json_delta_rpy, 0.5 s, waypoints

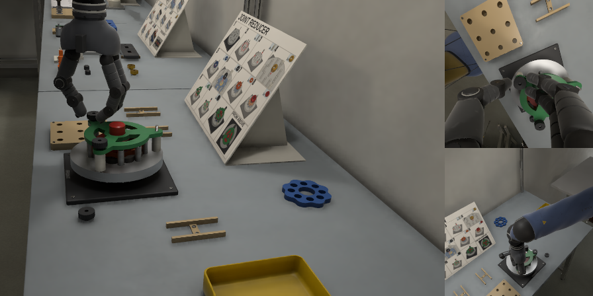R 468 -406 118, 0 0 -100, 72 -70 0, 27, tips 0 -25 177, 15 24 178, -15 24 178. Base. Camera 140 -1259 450, 56 72 -41, 81 -58 8

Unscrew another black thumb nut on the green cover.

{"arm": {"position": {"x": 3.3, "y": 0.9, "z": 0.0}, "rotation": {"roll": 0.0, "pitch": 0.2, "yaw": -52.2}, "grip": 0.18, "thumb": {"thumb_x": 0.0, "thumb_y": -0.2, "thumb_z": -0.1}, "index": {"index_x": 0.0, "index_y": 0.2, "index_z": 0.0}, "middle": {"middle_x": 0.0, "middle_y": -0.2, "middle_z": 0.1}}, "base": {"forward": 0.0, "left": 0.1, "turn_left": 0.0}}
